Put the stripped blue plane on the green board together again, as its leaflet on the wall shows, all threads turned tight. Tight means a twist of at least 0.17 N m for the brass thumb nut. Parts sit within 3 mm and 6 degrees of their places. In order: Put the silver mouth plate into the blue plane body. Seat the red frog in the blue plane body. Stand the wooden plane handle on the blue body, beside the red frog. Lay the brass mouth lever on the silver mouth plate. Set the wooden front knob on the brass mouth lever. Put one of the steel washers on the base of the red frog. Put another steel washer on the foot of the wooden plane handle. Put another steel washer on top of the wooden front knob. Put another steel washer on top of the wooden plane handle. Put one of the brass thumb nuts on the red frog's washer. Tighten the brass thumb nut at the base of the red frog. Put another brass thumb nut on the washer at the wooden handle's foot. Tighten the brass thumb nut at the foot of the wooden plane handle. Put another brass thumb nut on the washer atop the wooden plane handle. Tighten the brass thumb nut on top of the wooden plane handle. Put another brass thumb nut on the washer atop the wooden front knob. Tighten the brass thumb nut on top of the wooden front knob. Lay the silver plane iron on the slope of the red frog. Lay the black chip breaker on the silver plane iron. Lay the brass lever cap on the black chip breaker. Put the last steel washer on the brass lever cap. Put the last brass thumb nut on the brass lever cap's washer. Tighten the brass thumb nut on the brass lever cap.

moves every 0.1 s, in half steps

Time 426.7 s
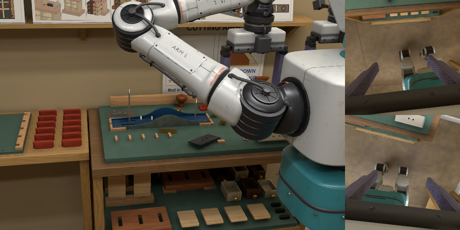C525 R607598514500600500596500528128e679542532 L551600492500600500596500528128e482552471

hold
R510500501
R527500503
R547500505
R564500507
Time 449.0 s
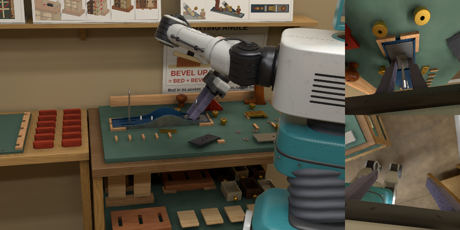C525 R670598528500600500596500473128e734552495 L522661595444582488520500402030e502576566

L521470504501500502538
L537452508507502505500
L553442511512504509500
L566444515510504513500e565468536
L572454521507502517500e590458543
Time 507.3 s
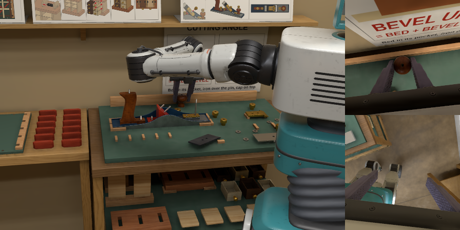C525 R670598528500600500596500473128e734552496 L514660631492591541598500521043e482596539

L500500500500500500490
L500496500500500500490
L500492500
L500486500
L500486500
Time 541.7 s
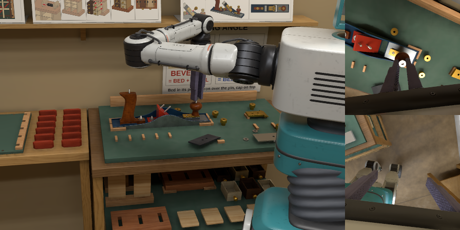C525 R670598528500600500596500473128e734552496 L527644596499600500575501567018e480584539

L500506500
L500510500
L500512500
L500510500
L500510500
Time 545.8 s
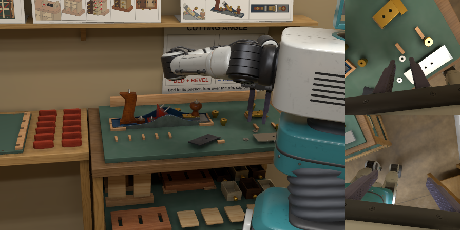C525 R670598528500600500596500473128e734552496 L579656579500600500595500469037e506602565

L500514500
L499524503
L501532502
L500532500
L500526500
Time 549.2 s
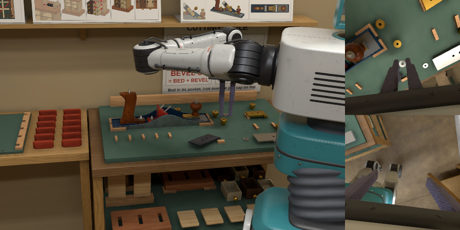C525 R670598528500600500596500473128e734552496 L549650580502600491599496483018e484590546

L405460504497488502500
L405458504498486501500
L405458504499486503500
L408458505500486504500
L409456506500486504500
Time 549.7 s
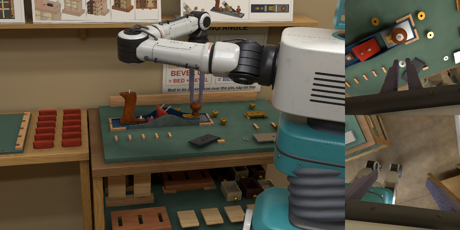C525 R670598528500600500596500473128e734552496 L523638581502599490600497497018e476578529

L407456507502486503500
L406458506504486502500
L404462505504486502500e492482458
L403468508505486504500
L401476509505486504500
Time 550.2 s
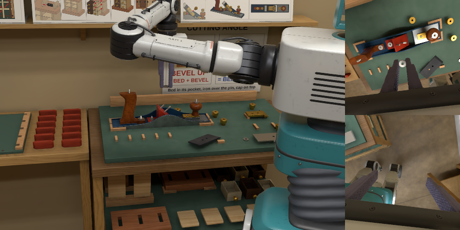C525 R670598528500600500596500473128e734552496 L496627583502600493599499510018e473571516

L398488508506486503500
L403502508506488503500
L416512507506492503500
L434518506505494504500
L452518505505496504500
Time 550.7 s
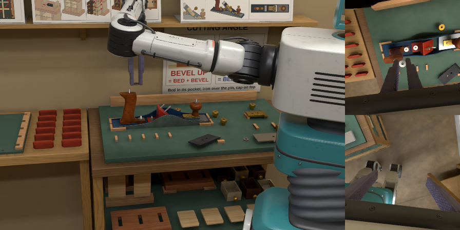C525 R670598528500600500596500473128e734552496 L472628584501600498598500520018e473568511

L469514502
L487506501
hold
L500500500
hold
L500502500
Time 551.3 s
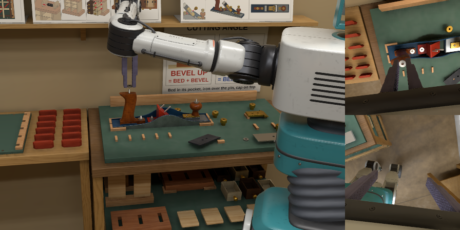C525 R670598528500600500596500473128e734552496 L468630585499600500598501520018e473568510

L499506498
L501508497
L501508497
L499508498
L500506500
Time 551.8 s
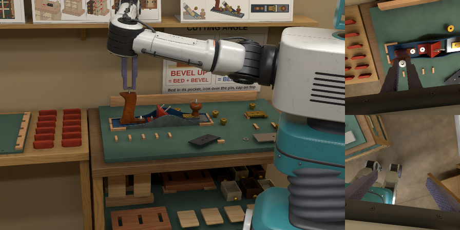C525 R670598528500600500596500473128e734552496 L468632584499600500598501521018e473568510

L500506500
L500508500
L500510500
L500510500
L500510500
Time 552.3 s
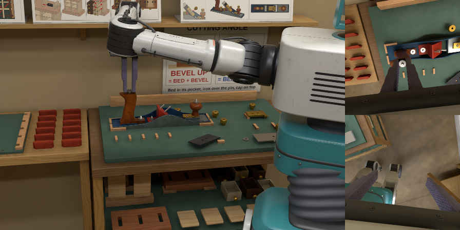C525 R670598528500600500596500473128e734552496 L468634584499600499598501521018e473568510

L500510500
L500508500
L500504500
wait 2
L500504500500500500510
L500504500500500500507
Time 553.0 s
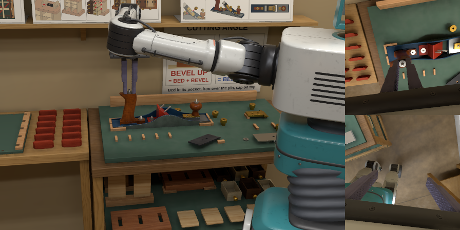C525 R670598528500600500596500473128e734552496 L468635584500600500598500521018e473568509

hold
hold
L501498502
L500484500
L504470500500502500500
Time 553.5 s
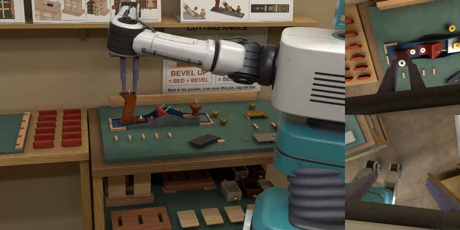C525 R670598528500600500596500473128e734552496 L468633584500600500598500520025e473568509

L516468500500510500500
L536476502500518500517
L564488502500524500500
L587498503500528500500
L596504502502528499500e499516514
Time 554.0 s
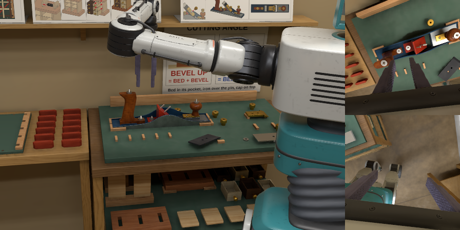C525 R670598528500600500596500473128e734552496 L484629585499600500600501500042e473568510

L598508501502526499500e499518519
L598510501500526500500
L599514503499524498500
L599516503499524498500
L597518504499526498500
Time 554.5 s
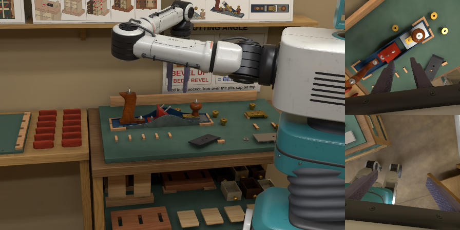C525 R670598528500600500596500473128e734552496 L511632585499600501597501476042e473573519

L595520505499526498500
L595526505499524498500
L595532508499522498500
L591540510499522498500
L583548512499522498500
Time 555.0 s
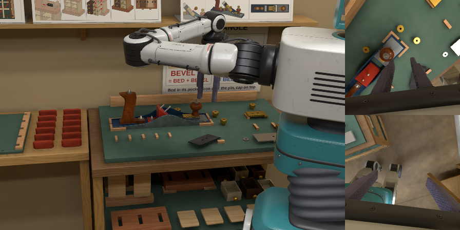C525 R670598528500600500596500473128e734552496 L537641588499600500589500454042e480584538

L577552513500518500500
L564550511500514500500
L550544510501510497500
L535534508501506497500
L522522506
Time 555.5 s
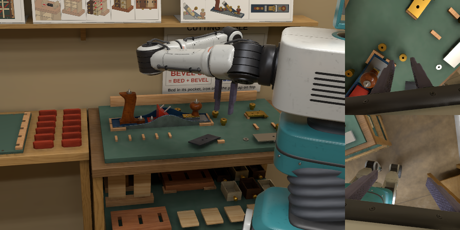C525 R670598528500600500596500473128e734552496 L552653590500600500584500445042e488593550

L509512504500502500500
hold
hold
L499508498502500499492
L500520500
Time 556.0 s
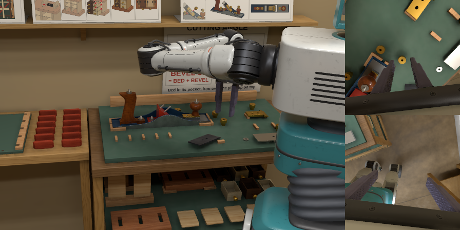C525 R670598528500600500596500473128e734552496 L552655591500600500583500445042e489594551

L498530501
L498532501
L500528500
L500522500
L500516500
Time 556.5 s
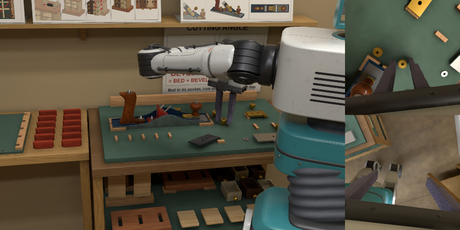C525 R670598528500600500596500473128e734552496 L552662591500600500583500445034e489596550

L500508500
hold
L500500500
L500500500500500500466
hold
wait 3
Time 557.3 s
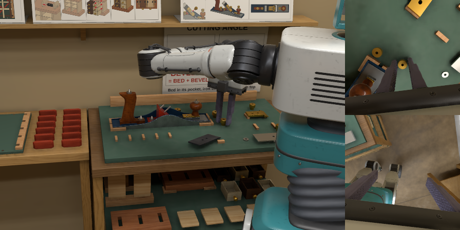C525 R670598528500600500596500473128e734552496 L552664591500600500583500445023e489597550

hold
L500498500
L500490500
L500480500
L500472500
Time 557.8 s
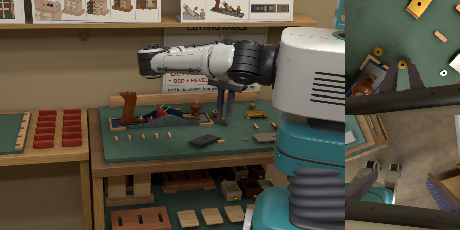C525 R670598528500600500596500473128e734552496 L552661591500600500583500445023e489596550

L500468500
L500480500
hold
L500500500
hold
L499498498
L492486498495500499500
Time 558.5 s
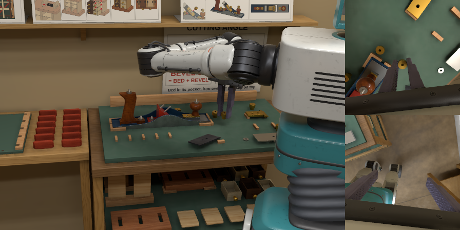C525 R670598528500600500596500473128e734552496 L552657591500600500583500445023e489595550

L479470496492500498500
L457452493489504497500
L436436489489510497500
L428430488492516498500
L428432488495524499500
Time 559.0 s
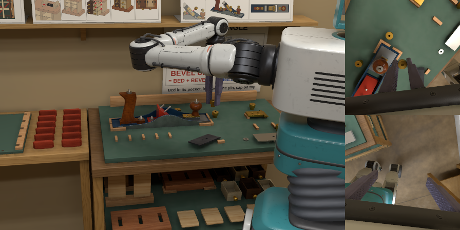C525 R670598528500600500596500473128e734552496 L539643588503600491579493439023e483587544

L427432489496528498500
L424434489498530497500
L421438488499532498500
L421442488502532499500
L416448491503532498500
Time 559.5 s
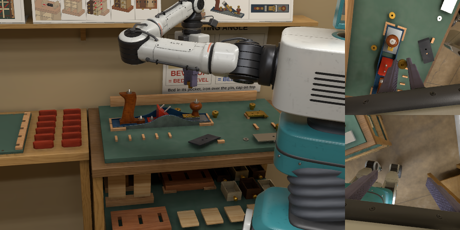C525 R670598528500600500596500473128e734552496 L518625585503599490558490419023e476579531

L410460492503536498500
L407486496506538499500e485480451
L409516499507538500500
L427550505508532502500
L446578510508524502500
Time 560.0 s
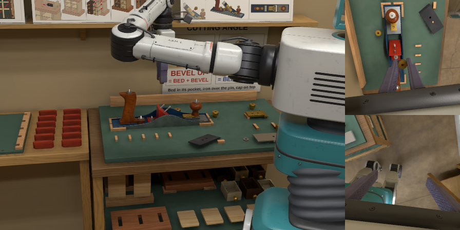C525 R670598528500600500596500473128e734552496 L494625584502600494528494404023e473573517

L465592511508516502500
L477594513506508503500
L486584512505504501500
L493572511
L498554508
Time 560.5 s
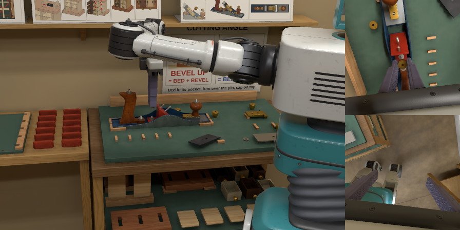C525 R670598528500600500596500473128e734552496 L487649588500600499520499402023e473571515

L499538505503498501500
L499520503
hold
hold
hold
L500500500
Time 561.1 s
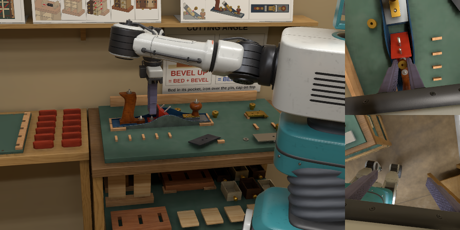C525 R670598528500600500596500473128e734552496 L487654588500600500521500402023e473572516

L501504497
L501508497
L500508500
L500506500
L500506500
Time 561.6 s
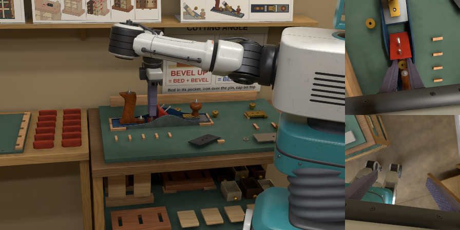C525 R670598528500600500596500473128e734552496 L487656588500600500521500402023e473572516

L500506500
L500506500
L500506500
L500506500
L500504500
hold
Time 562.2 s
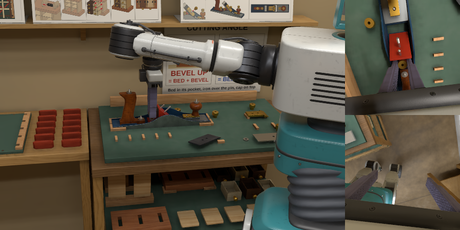C525 R670598528500600500596500473128e734552496 L487658588500600500521500402023e473572517

hold
L500500500
hold
hold
hold
L500500500500500500510
L500500500500500500505
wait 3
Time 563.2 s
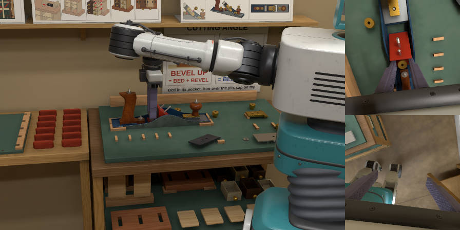C525 R670598528500600500596500473128e734552496 L487658588500600500521500402032e473572517

hold
L497500499
L492496498
L489494497500486500500
L495496499500452500500
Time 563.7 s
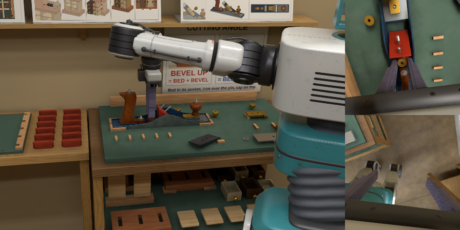C525 R670598528500600500596500473128e734552496 L486657588500600500525500403028e473571516

L501500497500424500500
L504502495500414500500
L502500496500446500489
L498500501500526500500
L496500505500592500500
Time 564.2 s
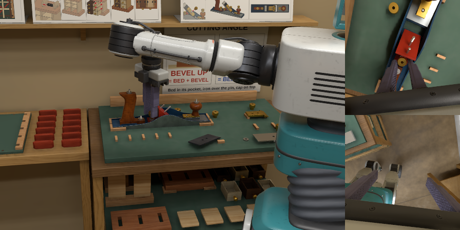C525 R670598528500600500596500473128e734552496 L486657587500600500561500420028e473570515

L499500505500614500500
L500500507500616500500
L500500507500616500500
L500500504500580500510
L499500498500488500500
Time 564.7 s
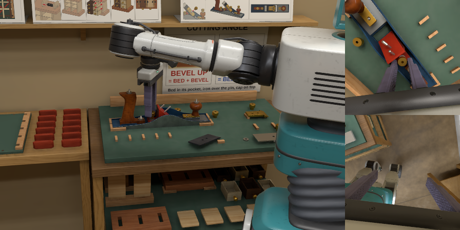C525 R670598528500600500596500473128e734552496 L486657589501600500466500406028e473571517

L499500494500412500500e499502494
L500500493500386500503
L501500495500384500500
L503500494498384501500
L502500496498420501479
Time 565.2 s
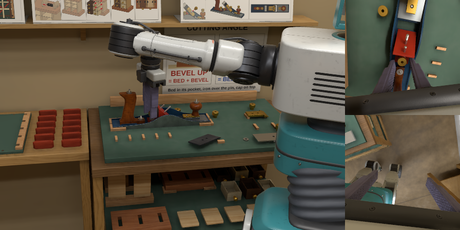C525 R670598528500600500596500473128e734552496 L486657587500600500560500420034e473571515

L500500500500510500500
L498500504500586500500
L499500505500614500500
L500500507500618500500
L501500506500618500500
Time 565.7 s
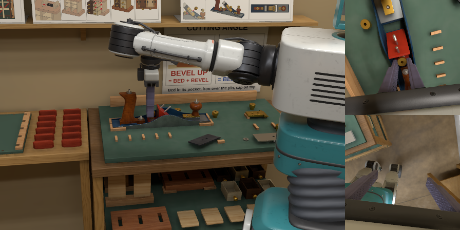C525 R670598528500600500596500473128e734552496 L486657588500600500499500400023e473571516

L501500506500580500510
L500500500500488500505e498510497
L500500496500412500500
L500500493500386500500
L501500495500384500500
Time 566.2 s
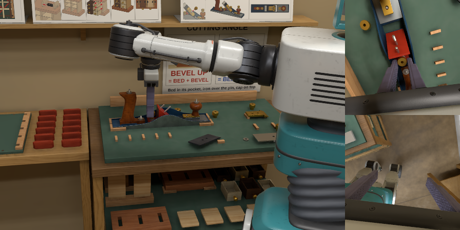C525 R670598528500600500596500473128e734552496 L486657588500600500519500402028e473572516

L503500494500384500500
L502500496500420500489
L498500501500510500500
L498500504500586500500
L497500506500614500500
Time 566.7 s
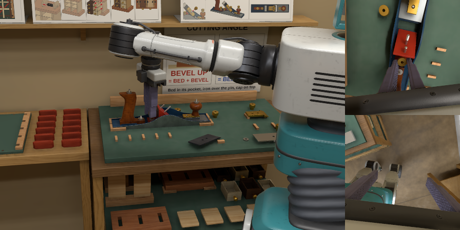C525 R670598528500600500596500473128e734552496 L486657587500600500543500410023e473571516

L500500507500618500500
L500502507500616500500
L500502504500580500510
L500500500500488500505
L500500496500414500500
